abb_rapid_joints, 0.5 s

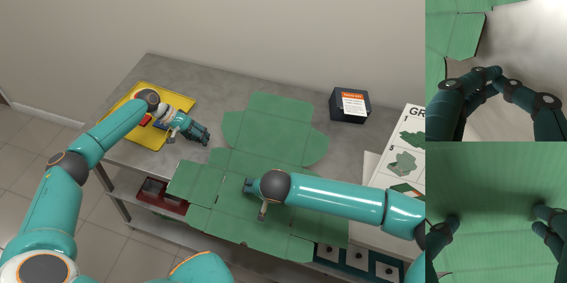R joints 88 41 -86 109 57 -73 3, 471 -37 882, 41 6 -91, -4 100 5, 89, tips 0 -54 145, 12 53 146, -12 53 147. L joints 57 48 -38 62 106 -71 -85, 588 205 888, 15 -70 -70, 11 71 -69, 0, tips 0 4 142, 12 -1 145, -12 -1 145. Torso joints 483. Base. Camera 45 -21 1633, 58 21 -79, 34 -94 0
T_ROB_R: MoveAbsJ [87.6,40.5,-86.1,109.2,56.7,-72.8,2.7], vmax, fine, tool0;
T_ROB_R: g_MoveTo 89.5;
T_ROB_R: Set_thumb [0.0,-53.9,145.4];
T_ROB_R: Set_index [11.5,52.6,146.4];
T_ROB_R: Set_middle [-11.5,52.7,146.9];
T_ROB_L: MoveAbsJ [56.8,48.1,-37.8,61.7,105.6,-70.6,-84.8], vmax, fine, tool0;
T_ROB_L: g_MoveTo 0.0;
T_ROB_L: Set_thumb [0.0,3.8,141.6];
T_ROB_L: Set_index [11.5,-1.0,145.2];
T_ROB_L: Set_middle [-11.5,-0.9,145.1];
Set_torso [483.1];
Set_base [0.0,0.0,0.0];

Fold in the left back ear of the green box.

T_ROB_R: MoveAbsJ [87.3,39.5,-86.9,108.3,56.1,-73.2,3.0], vmax, fine, tool0;
T_ROB_R: g_MoveTo 94.9;
T_ROB_R: Set_thumb [0.0,-54.6,145.5];
T_ROB_R: Set_index [11.5,61.6,146.4];
T_ROB_R: Set_middle [-11.5,53.0,146.9];
T_ROB_L: MoveAbsJ [58.8,45.2,-38.8,61.5,103.6,-69.2,-81.9], vmax, fine, tool0;
T_ROB_L: Set_thumb [0.0,8.8,142.6];
T_ROB_L: Set_index [11.5,-4.1,146.5];
T_ROB_L: Set_middle [-11.5,-5.4,147.0];
Set_torso [482.2];
Set_base [0.2,-0.1,0.0];
